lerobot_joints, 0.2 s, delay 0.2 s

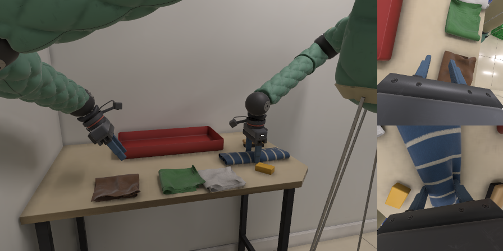R joints 67 40 -113 120 50 -70 29, 514 -111 18, 5 -3 -100, 88 -46 6, 63. L joints 59 58 -84 91 107 -69 -95, 702 342 90, -25 -48 -84, -88 47 0, 44. Torso joints 865. Base. Camera -55 697 417, 73 -62 -28, -65 -76 0
{"right_j1.pos": 67.4, "right_j2.pos": 40.0, "right_j3.pos": -113.1, "right_j4.pos": 119.6, "right_j5.pos": 50.3, "right_j6.pos": -70.0, "right_j7.pos": 29.5, "right_grip.pos": 57, "left_j1.pos": 58.5, "left_j2.pos": 57.7, "left_j3.pos": -83.5, "left_j4.pos": 90.9, "left_j5.pos": 107.1, "left_j6.pos": -69.3, "left_j7.pos": -95.3, "left_grip.pos": 40, "t1.pos": 865.1, "forward.pos": 0.0, "left.pos": 0.0, "turn_left.pos": 0.0}

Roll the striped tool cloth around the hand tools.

{"right_j1.pos": 67.6, "right_j2.pos": 40.1, "right_j3.pos": -113.0, "right_j4.pos": 119.2, "right_j5.pos": 50.6, "right_j6.pos": -69.8, "right_j7.pos": 28.8, "right_grip.pos": 54, "left_j1.pos": 58.5, "left_j2.pos": 57.7, "left_j3.pos": -83.5, "left_j4.pos": 90.9, "left_j5.pos": 107.1, "left_j6.pos": -69.3, "left_j7.pos": -95.3, "left_grip.pos": 40, "t1.pos": 865.0, "forward.pos": 0.0, "left.pos": 0.0, "turn_left.pos": 0.0}
